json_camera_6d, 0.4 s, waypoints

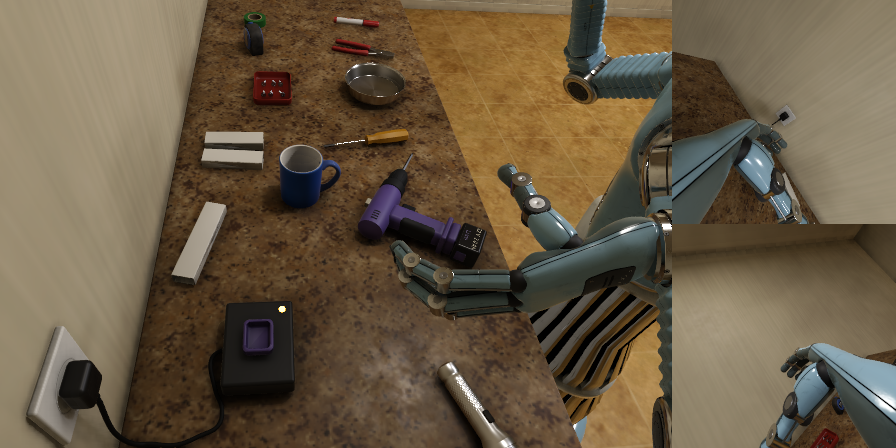R 251 -489 824, -72 59 -36, -67 -72 16, 108, tips 16 23 126, 25 155 127, 7 155 127, -11 156 122, -28 156 103. L 118 -7 447, -53 -60 60, 80 -59 11, 108, tips 16 -23 126, 25 -155 127, 7 -155 127, -11 -156 122, -28 -156 103. Camera 655, 8 -65 -75
{"right": {"position": [0.251, -0.489, 0.824], "rotation": [0.167, -0.355, -0.920, -0.674, -0.722, 0.156], "gripper": 0.108, "thumb": [0.016, 0.023, 0.126], "index": [0.025, 0.155, 0.127], "middle": [0.007, 0.155, 0.127], "ring": [-0.011, 0.156, 0.122], "little": [-0.028, 0.156, 0.103]}, "left": {"position": [0.118, -0.007, 0.447], "rotation": [-0.287, -0.534, -0.795, 0.799, -0.592, 0.109], "gripper": 0.108, "thumb": [0.016, -0.023, 0.126], "index": [0.025, -0.155, 0.127], "middle": [0.007, -0.155, 0.127], "ring": [-0.011, -0.156, 0.122], "little": [-0.028, -0.156, 0.103]}}

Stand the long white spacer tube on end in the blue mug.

{"right": {"position": [0.251, -0.489, 0.824], "rotation": [0.167, -0.355, -0.920, -0.674, -0.722, 0.156], "gripper": 0.108, "thumb": [0.016, 0.023, 0.126], "index": [0.025, 0.155, 0.127], "middle": [0.007, 0.155, 0.127], "ring": [-0.011, 0.156, 0.122], "little": [-0.028, 0.156, 0.103]}, "left": {"position": [0.102, -0.014, 0.460], "rotation": [-0.309, -0.551, -0.775, 0.823, -0.563, 0.072], "gripper": 0.095, "thumb": [0.016, -0.033, 0.128], "index": [0.025, -0.143, 0.127], "middle": [0.007, -0.143, 0.127], "ring": [-0.011, -0.144, 0.122], "little": [-0.028, -0.147, 0.106]}}
